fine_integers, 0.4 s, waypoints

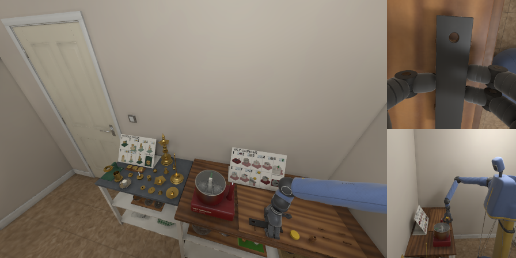R 664 -266 845, -1 -1 -100, -99 -11 1, 31, tips 0 -28 158, 15 25 160, -15 25 160. Base. Camera 144 23 1760, 82 30 -50, 34 -94 -1
66359,-26642,84455,23308,-20848,-64,3082,0,-2806,15791,1517,2513,16001,-1517,2539,15971,0,0,0

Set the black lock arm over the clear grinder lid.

67689,-17154,97529,23221,-20951,-87,1608,0,-1980,15479,1517,1762,15754,-1517,1875,15739,-1,-2,2
